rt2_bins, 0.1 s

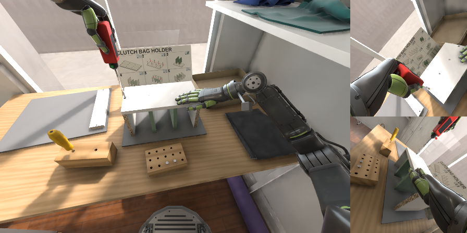R 480 -103 134, 8 22 -97, 22 95 23, 32, tips 55 104 74, 27 145 93, 4 156 98, -18 146 95, -40 123 85. L 532 214 379, -1 -4 -100, -97 24 0, 32, tips 30 -24 124, 20 -74 126, 3 -68 125, -12 -60 120, -28 -64 109. Base. Head 0 47. Camera 98 0 525, 68 0 -73, 0 -100 0

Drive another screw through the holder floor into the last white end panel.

0 128 128 128 128 128 128 210 128 128 128 128 127 129 128 128 128 128 128 128 128 128 128 128 128 128 128 128 128 209 128 128 128 128 128 128 128 128 128 128 128 128 128 128 128 128 128 128 128 128
